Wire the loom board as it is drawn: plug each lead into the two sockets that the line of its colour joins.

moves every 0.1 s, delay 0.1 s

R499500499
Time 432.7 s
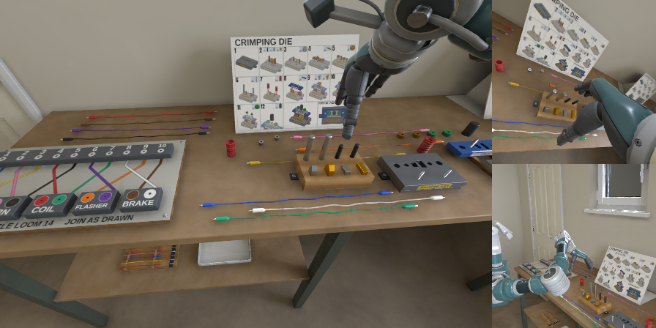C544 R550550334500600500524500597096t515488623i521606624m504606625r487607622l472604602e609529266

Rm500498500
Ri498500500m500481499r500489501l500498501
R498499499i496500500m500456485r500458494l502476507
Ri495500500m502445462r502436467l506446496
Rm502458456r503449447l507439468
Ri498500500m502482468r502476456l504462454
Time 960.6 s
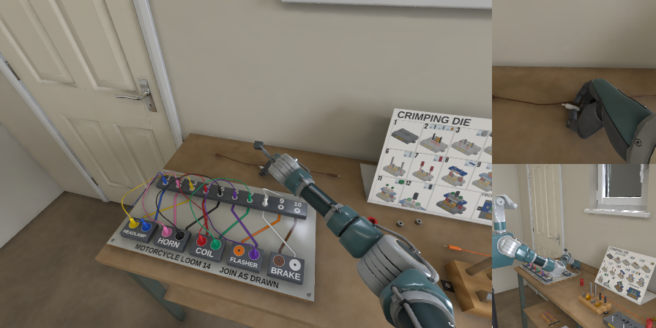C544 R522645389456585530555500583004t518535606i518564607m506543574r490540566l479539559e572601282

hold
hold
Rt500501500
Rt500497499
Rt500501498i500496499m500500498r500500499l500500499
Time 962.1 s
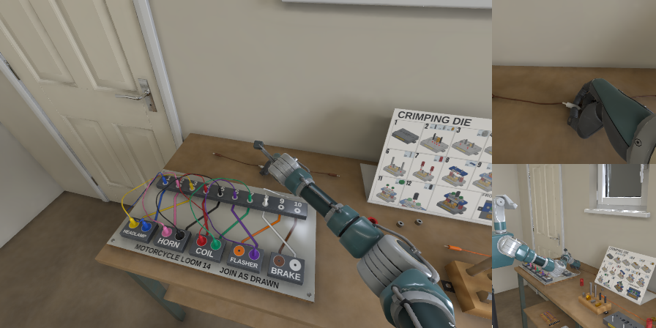C544 R521645389456585529555500583000t518539605i518560606m506543566r490540559l479540553e572601282

R499482499t500502499i500497499m500501498
R499484499r500501499l500501499
R499490500t501504498i501496498m500502499
Rr499501499
R499499499
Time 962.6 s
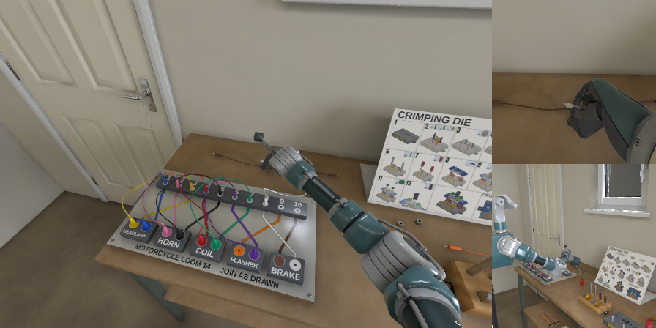C544 R521637389456585529555500583000t518539605i518559607m506545563r490541557l478542551e574599283

hold
R499498499500499500500r500502499e502496502
R499491498501496498500e506493502
R498481496502492497500e510489502
R497470493502487495500
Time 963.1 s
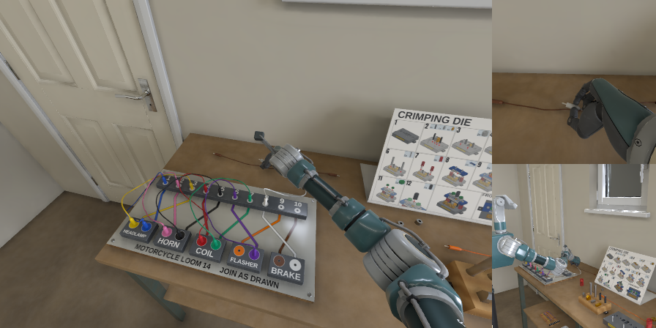C544 R521636389456585529554500584000t518539605i519559607m506545563r490543556l478542551e575597283

R497463492502484494500
R497457492503482494500
R497456492504481494500
R496455492504481494500
R496455491504481494500e514473504
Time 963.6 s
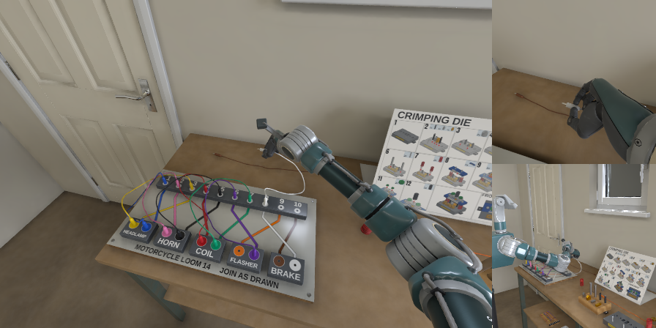C544 R520618385457588521528491596000t518539605i519559607m506545563r490543556l478542551e583588284

R496455491505481494500e513472504
R497455491505481494500
R496456489505481495500
R496458487505481495500
R497461484506481495500
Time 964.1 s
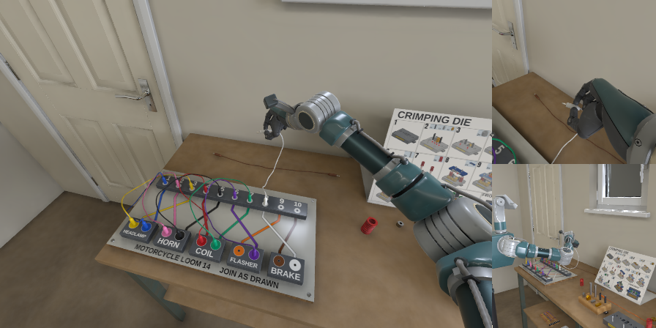C544 R519595381460591514494482598000t518539605i519559607m506545563r490543556l478542551e589575286

R497463481506481495500
R498466478506481495500
R497470476506481495500
R498474475506481495500
R497477474506481495500
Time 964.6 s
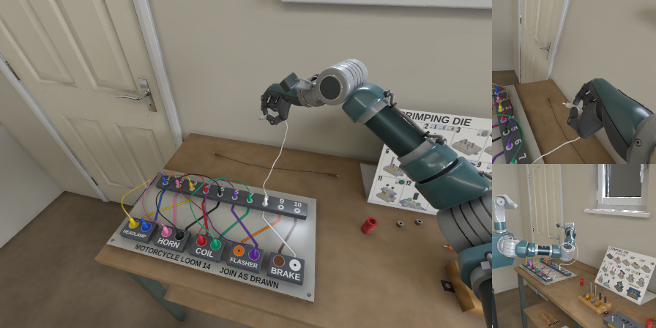C544 R519577371464593511460475588000t518539605i519559607m506545563r490543556l478542551e594568284

R498480472506481495500
R498482470506481496500e509494494
R498485468507482496500t500505498i500495498
R499486466507482495500t501506497i501494497
R499488464507482495500t500505498i501495498
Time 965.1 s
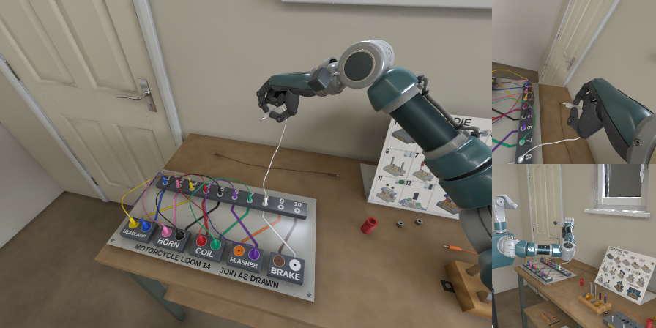C544 R518567357468594510432470566000t518539605i518559607m506545563r490543556l478542551e599565281

R499490464507481495500t501506497i501494497
R499494464508482495500t501507496i501493496
R499496464508482496500t501508496i501492496
R501499465509482496500t501510494i502491495
R501501468509482496500i502490495
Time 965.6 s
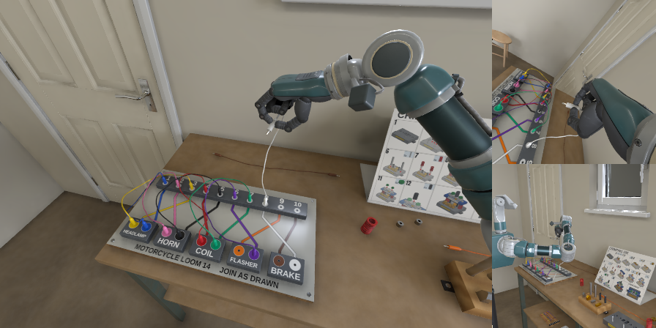C544 R519563339472595514412469537000t518539606i518559607m506545563r490543556l478542551e603566277

R502505470509483496500
R502508471510483496500e509508488
R503510474511483497500t501509495i501491495e509509487
R504510477511483497500t501508496i501493496
R504512479511484498500t501504498i501496498
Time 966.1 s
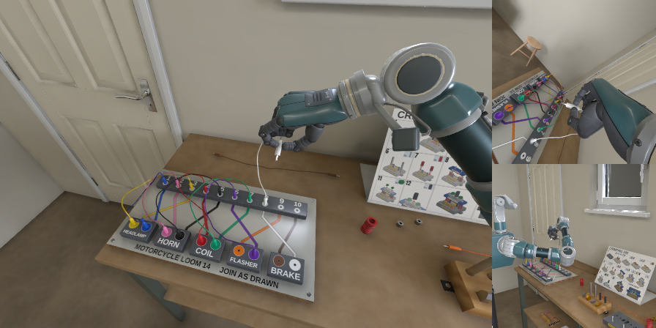C544 R520565324473593523404471502000t518539606i518559607m506545563r490543556l478542551e608570271

R504515480511484498500
R504517481511484499500
R505518483512484499500t500504498
R505519484512484500500
R506520485512484500500
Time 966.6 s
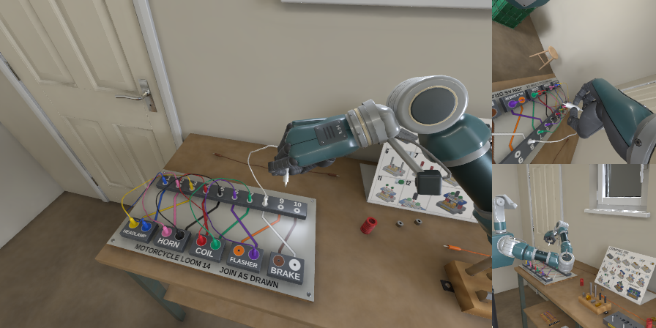C544 R523573315467588533408477469000t518539606i519559607m506545563r490543556l478542551e611578264

R506521486512484501500
R506523487513484502500
R506524487513484503500
R507524488512484503500
R507523488512484504500e504514479
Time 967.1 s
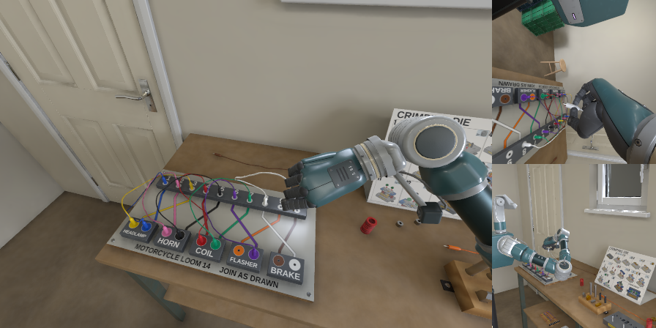C544 R526584309453578541421484440000t518539606i519559607m506545563r490543556l478542551e612588255

R507523489512484505500
R507523489512485505500
R507522489511485506500
R506523489510484506500
R506523491510484507500
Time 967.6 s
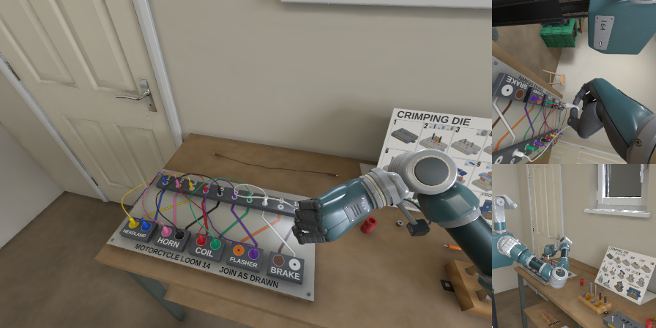C544 R530595303435565540442492419000t518539606i519559607m506545563r490543556l478542551e613595245

R505523492510484508500
R505525494509485507500
R503534495506490504500
R501542496e496511486
R500538497500500500500e498508487
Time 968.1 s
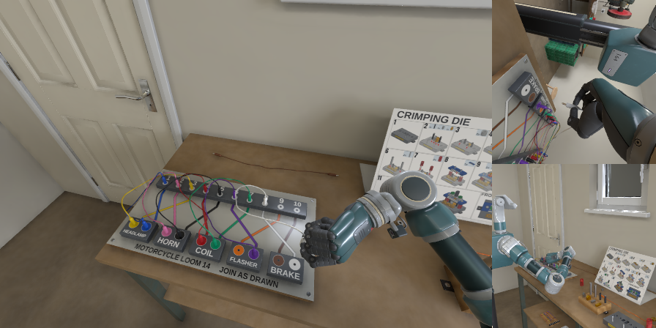C544 R532608299419550530465500406000t518539606i519559607m506545563r490543556l478542551e610603239

R500527498t501505498i501495498
R499516500
R499509500t500504498i500496498
R499506500
R499505499
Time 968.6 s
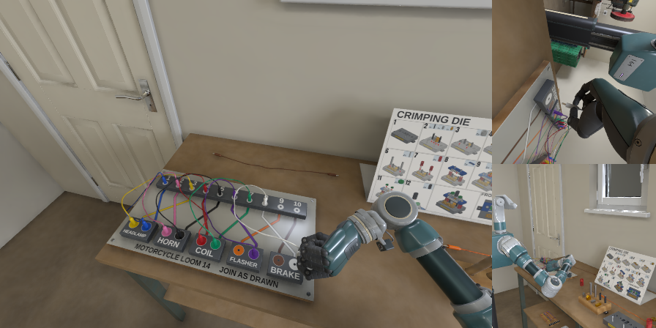C544 R533621298418549530465500406000t518539606i519559608m506545563r490543556l478542551e609606235

hold
hold
hold
hold
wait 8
R498507500
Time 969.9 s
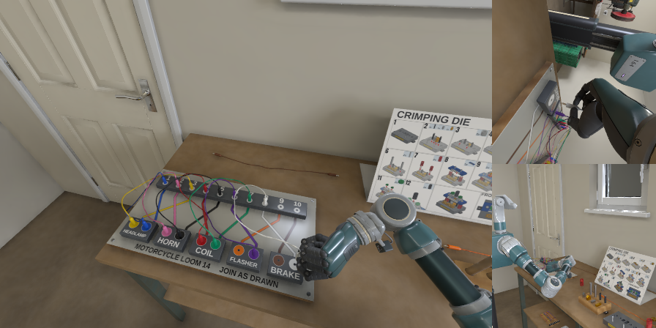C544 R533622298419550530465500406000t517539606i518559608m506545563r490543556l478542551e609606235

R497514500499500500500
R497515500
R498511500
R499507499
R499506499
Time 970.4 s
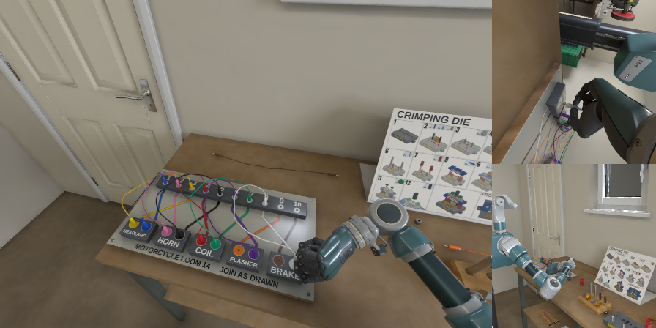C544 R532628298418550530465499406000t517539606i518559608m506545563r490543556l478542551e607608235

R499505499500500500500
R499505499
Rt501505497i501495497
Rt502506497i501494497
Rt502507496i501493496
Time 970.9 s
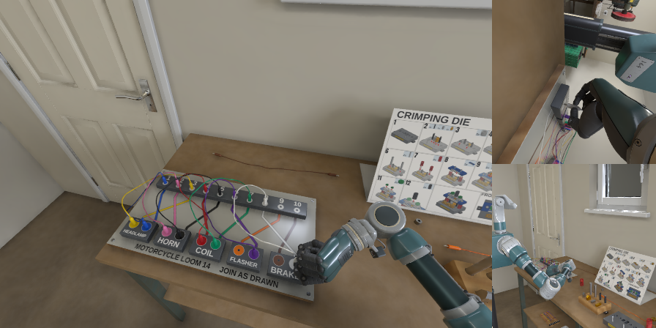C544 R532630298418550530465499406000t517539606i518559608m506545563r490543556l478542551e607609234

Rt502508495i501492495
Rt502510495i502491495
Rt502511494i502490494
Rt503514492i503487492r500500501
R499501500t505522485i505480486m500499501r500499501l500500501
Rt506526480i506476481
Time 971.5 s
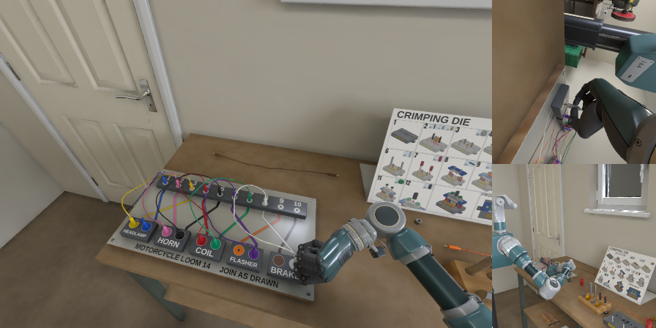C544 R532630298418550530465499406000t517539606i518559607m506545563r490543556l478542551e607609234

R499502499t505526479
R500502499t505527479i506474480r500501499l501500499
R500503500m500501499
R500504500
R499504499
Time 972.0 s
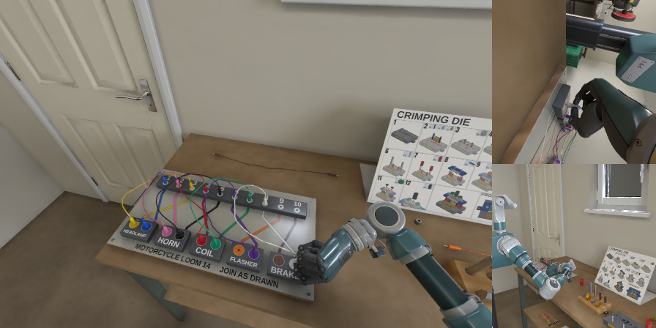C544 R533630298418549530465499406000t516541606i518560608m506545563r490543556l478542551e607609234

R499504499t506525479i507473478
hold
hold
hold
R499502500
R499503500
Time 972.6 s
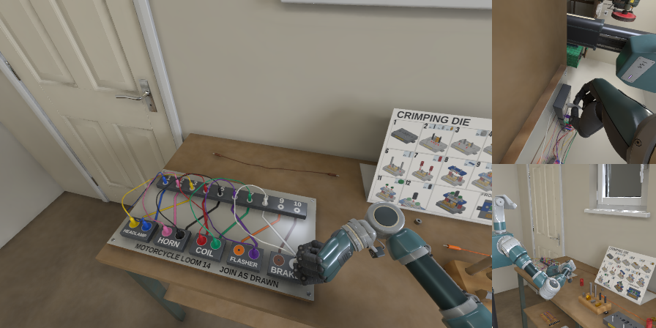C544 R533631299418549530465499406000t516541606i518560609m506546563r490543556l478542551e607609234

R499505500
R500507500
R500508500499500500500
R500508500
R501509501498500500500
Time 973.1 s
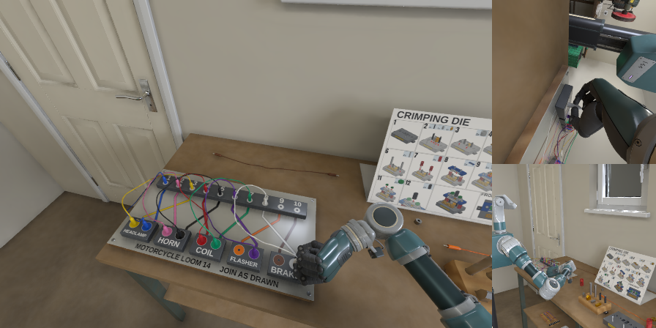C544 R533632299418549529465498406000t516541606i518560609m506546563r490543556l478542551e606610235

R501510501
R501510501
R500510500
R500509499
hold
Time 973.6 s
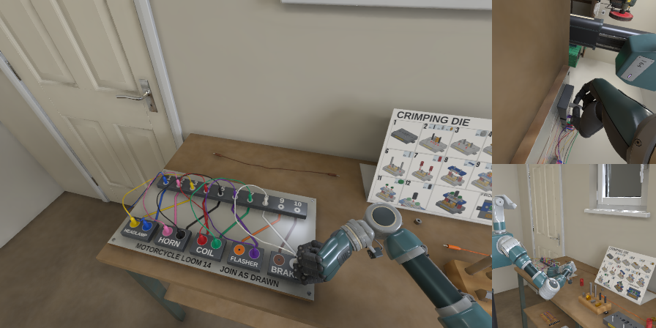C544 R533633299418549529465496406000t514543604i518561609m506546563r490543556l478542551e606610236

hold
R499504498501500499500
R499501498502500499500
R499500498502500499500
R499499498502500499500
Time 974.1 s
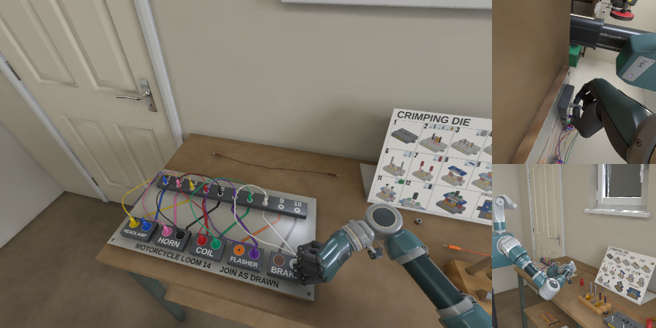C544 R533632299418549529465497406000t514542605i518561609m506546563r490543556l478542551e606610235

hold
hold
hold
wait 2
Rt504513491i503484491
Rt499500500i500499500
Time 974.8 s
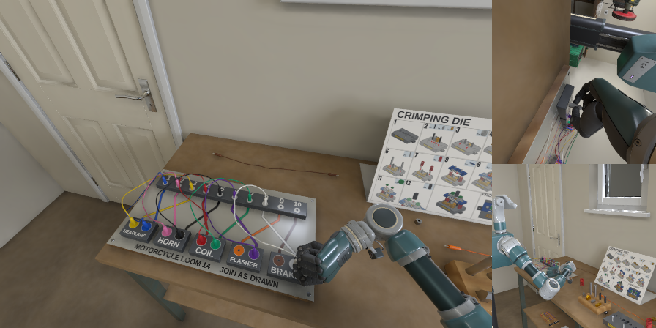C544 R533632299418549530465499406000t515542605i518561609m506546563r490543556l478542551e606610234

Rt499499500i499501500
Rt499498500i498502500
Rt500498500i499503500
Rt501497500i500503500
Rt501490502i499506499m500499504r500498504l500499503
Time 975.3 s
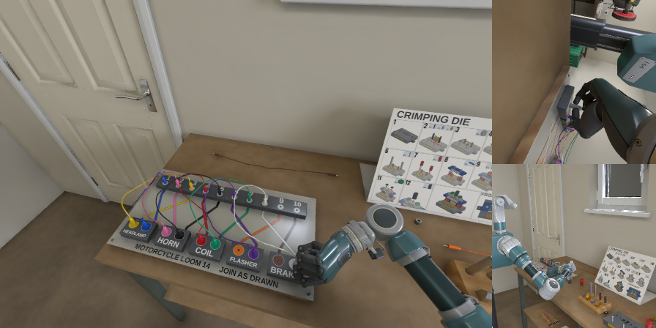C544 R533632298418549530465499406000t514540605i518563609m506546563r490543556l478542551e606610234

Rt502490502i499504499m500498507r500499503
Rt502492502i500501499m500498507r500498507l501498506
Rt502496500m500499507r500500504l500499504
Ri500498500m500500505r500500504l500500503
Ri500499500r500500502l500500502
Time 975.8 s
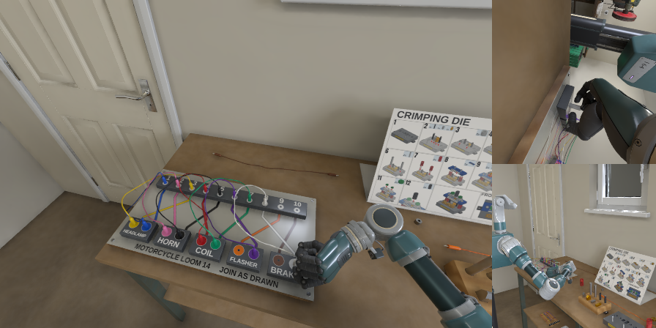C544 R533632298418549530465499406011t517529607i517566608m506543572r490541562l478540557e606610234

R503497498r500500502
R511491495m500500501
R517484494499501499500r500499501l500500501e513486492
R518478496498503498500r500499501e515483493
R515473502495507497500
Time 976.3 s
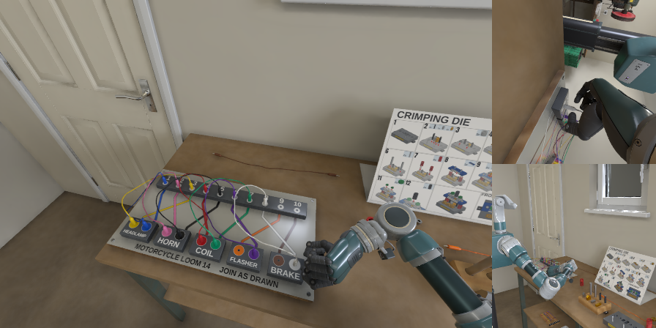C544 R538628297419550530464498407011t517528607i517566608m506543574r490541565l478540558e609607232

R511468509493512496500r500499501l501500501
R509464513491516495500
R508463515489517494500r500500501
R510466516489516495500
R513470518489516496500
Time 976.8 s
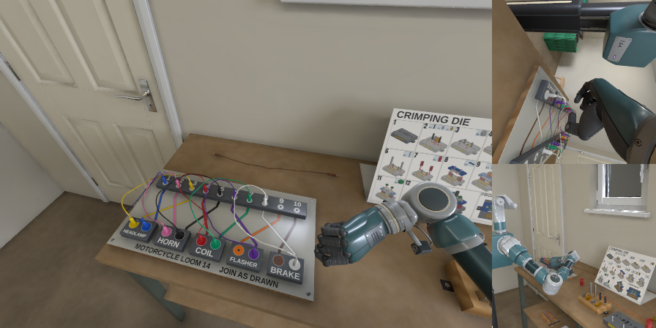C544 R544612303433562540443490419011t517528607i517566608m506543574r490540566l479540560e615599232

R514476517489517497500
R512483515488517497500
R510489512488516497500e507487500
R509493511488516498500
R510494511488516498500
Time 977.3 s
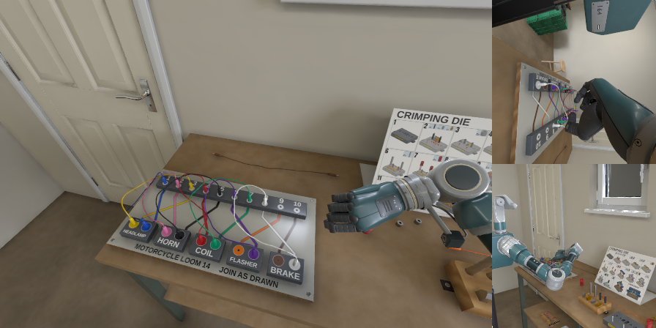C544 R552603311449575543421479442011t517528607i517566608m506543574r490540566l479540560e618592235

R512496512488517499500
R513497513489517499500
R514498513489517500500
R514498513488516500500
R515500514488516500500
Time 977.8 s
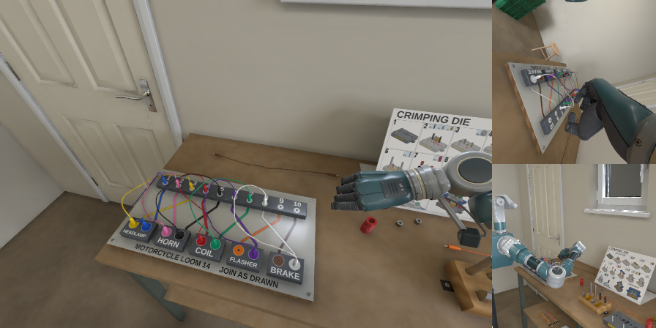C544 R559602318462584539408471473011t517528607i517566608m506543574r490540566l479540560e620588235

R515500514488517500500
R516500514488517501500
R516499514489517501500
R515499514489516501500
R515500514489517501500
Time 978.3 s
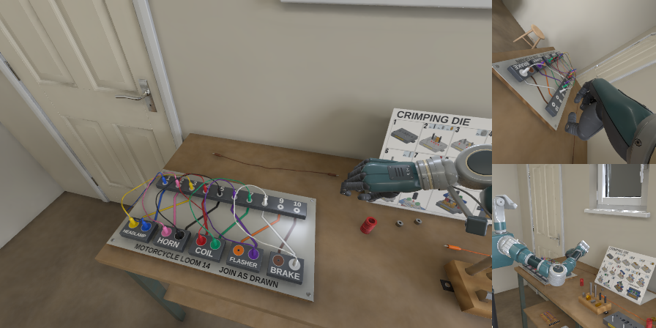C544 R569602325472591529406468508011t517528607i517566608m506543574r490540566l479540560e621585236

R515499515489517502500
R516500515489517502500
R516499515489516502500e501492506
R516500514488516502500
R516499514488516503500
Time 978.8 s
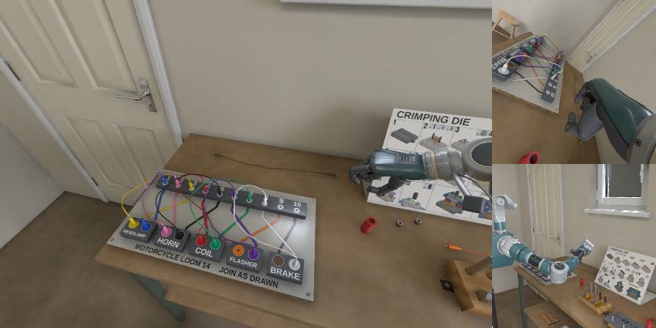C544 R577603333475595518414470541011t517528607i517566608m506543574r490540566l479540560e621582239

R516500514489517503500
R516500514489517503500
R516500513489516503500
R515500513489516504500
R515500513489516505500
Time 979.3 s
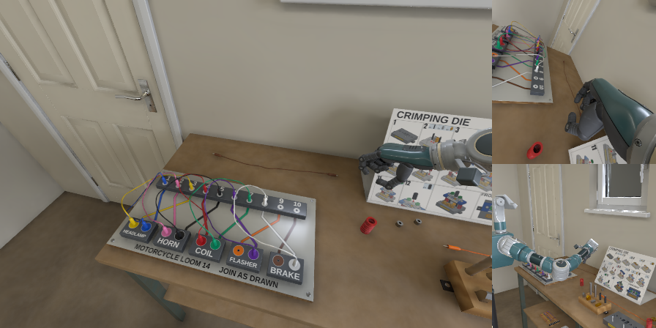C544 R586603340473596505432477570011t517528607i517566608m506543574r490540566l479540560e620580243

R515500513489517506500
R516500513490517506500
R515500512490516506500
R515500512490516506500
R515500512490516507500
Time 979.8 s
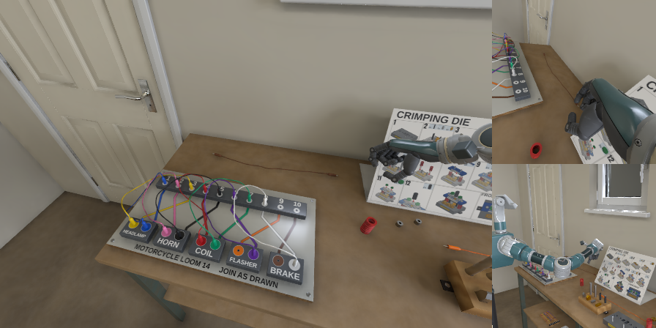C544 R594603346463593496457487590011t517528607i517566608m506543574r490540566l479540560e619578247

R515500512491516508500
R514500511492516508500
R513500509493515507500
R511500507495513506500
R507500505497508504500
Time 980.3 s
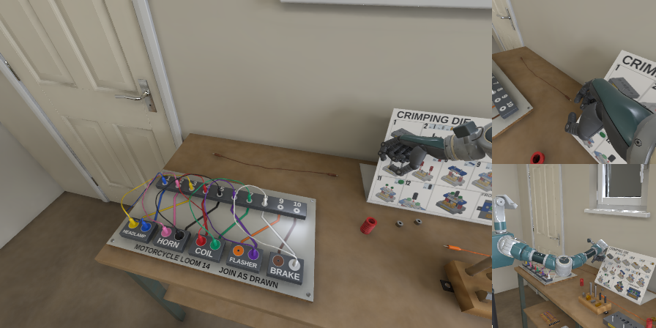C544 R602604352450586494485498599011t517528607i517566608m506543574r490540566l479540560e618577251

R502500502498504502500
hold
hold
hold
B499498500
B496493500
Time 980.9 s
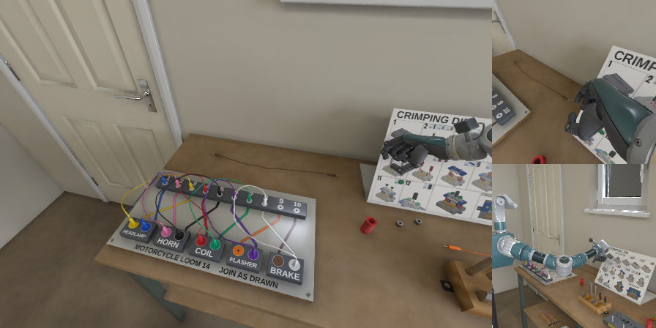C544 R603604353447585495491500600011t517528607i517566608m506543574r490540566l479540560e618577252

B493485500
B489476500
B485469500
B482462500
B480457500
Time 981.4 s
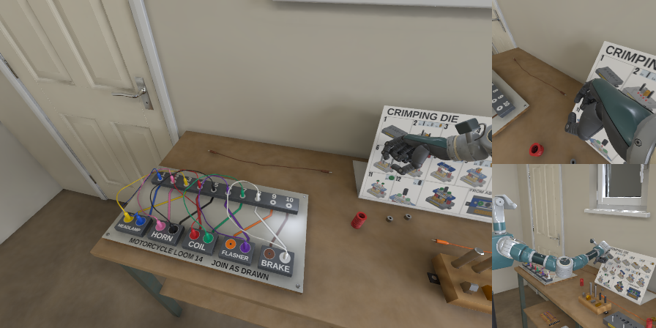C544 R604604353447585495491500600011t517528607i517566608m506543574r490540566l479540560e618577251

B478454499
B477452499
B477450500
B477450500
B477451500
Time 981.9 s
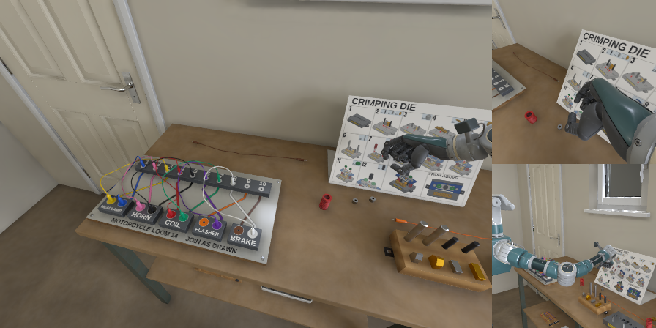C544 R603604353447585495491500600011t517528607i517566608m506543574r490540566l479540560e618577252

B478455499
B480459500
B483464500
B486470500
B490478500
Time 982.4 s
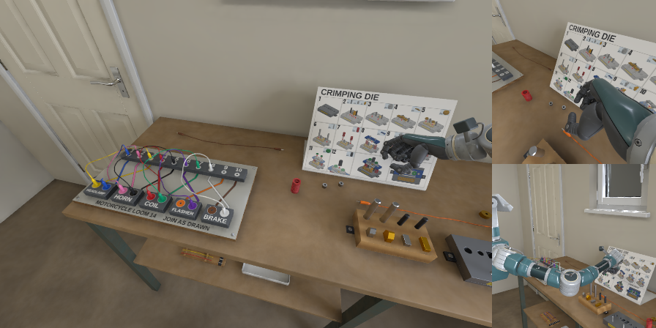C544 R603604353447585495491500600011t517528607i517566608m506543574r490540566l479540560e617577252

B493486500
hold
hold
hold
hold
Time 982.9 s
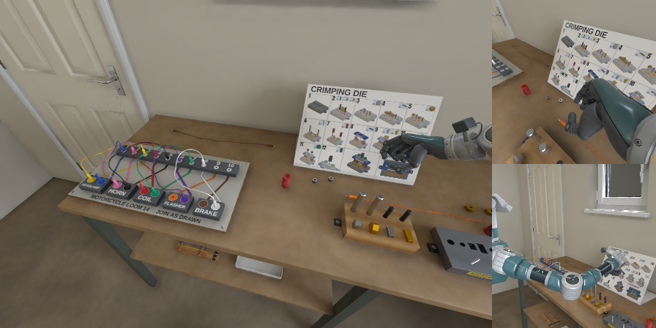C544 R602604354447585495491500600011t517528607i517566608m506543574r490540566l479540560e617577253

hold
hold
hold
hold
hold
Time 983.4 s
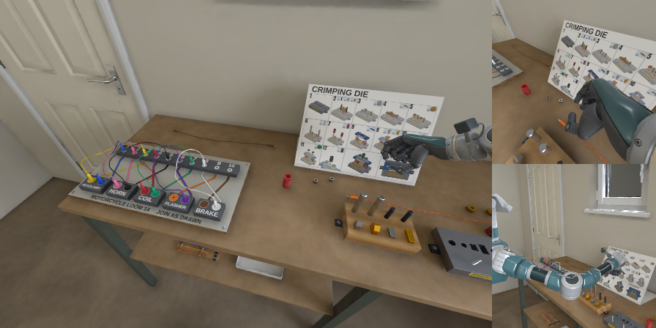C544 R603604353447585495491500600011t517528607i517566608m506543574r490540566l479540560e618577252

R498509499
R497521500
R496536500
R495544501
R495547501
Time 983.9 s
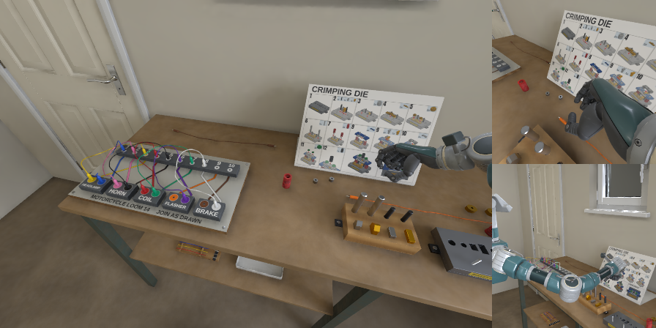C544 R602614353447585495490500600011t517528607i517566608m506543574r490540566l479540560e617580252

R496545500
R496536500500500499500
R497526500
R498516500
R499511499
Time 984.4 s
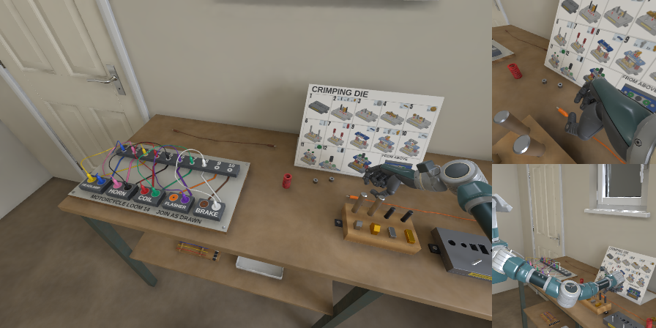C544 R601633354447585495490500600011t517528607i517566608m506543574r490540566l479540560e613589252

hold
hold
hold
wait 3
R493505500500501500500
R487512501500502500500e498504500
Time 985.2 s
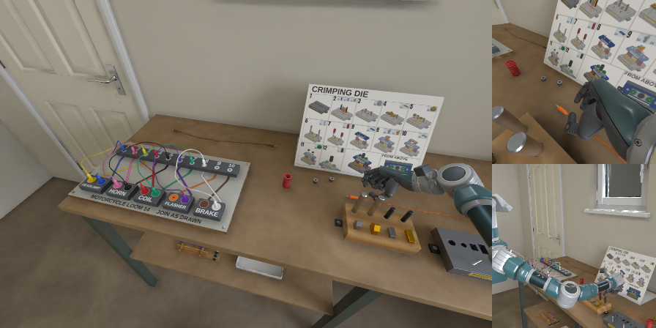C544 R601635354447585495490500600011t517528607i517566608m506543574r490540566l479540560e612590253

R483517501500502500500
R484516501500502500500
R488514500
R493511500500501500500
R497508500
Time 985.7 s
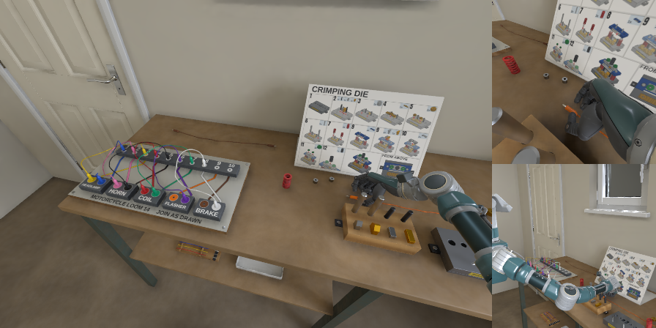C544 R595643355447585496493500600011t517528607i517566608m506543574r490540566l479540560e611593252

R498508499
R499505499
hold
hold
Rt500505500i501495500
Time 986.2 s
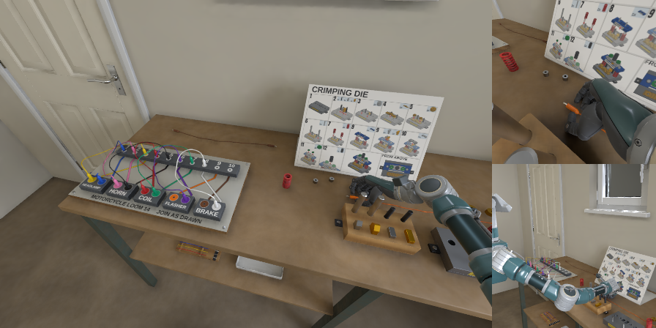C544 R595646355447585497494500600011t518529606i517566608m506543574r490540566l479540560e610594253

hold
Ri500495500
Ri500495500
Ri500495500
R498502499500500500500t499501500i501495500
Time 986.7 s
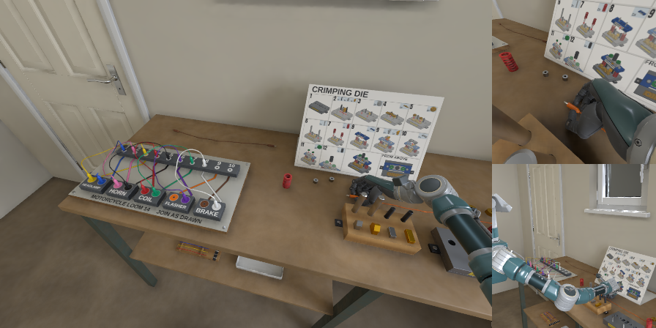C544 R595646355447585497494500600003t518533606i518560608m506543574r490540566l479540560e610594253

Rt499502500i501495500
Rt499503500i501495500
Rt499502499i500498499r500500499
Rt500506497i501495496m500500497r500500497l500500498
Rt501510494i502491493
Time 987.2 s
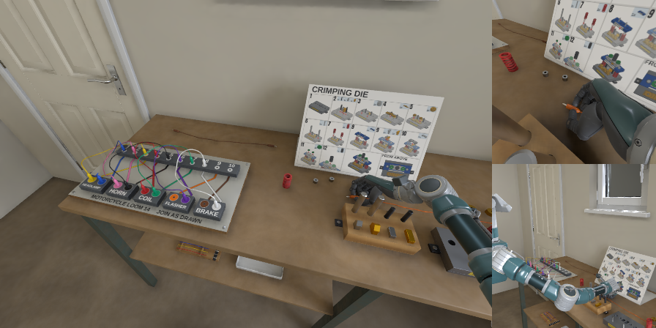C544 R594646355447585497494500600000t518534606i519555608m506543574r490540566l479540560e610594253

R499501498t501510495m500500497r500500497l500500497
Rt501511495i501489494m500500497r500500497
Rm500500497r500500497l501500498
R498499498m500500497r500500497l501501498
R498495498m500500497r500500497l501501498
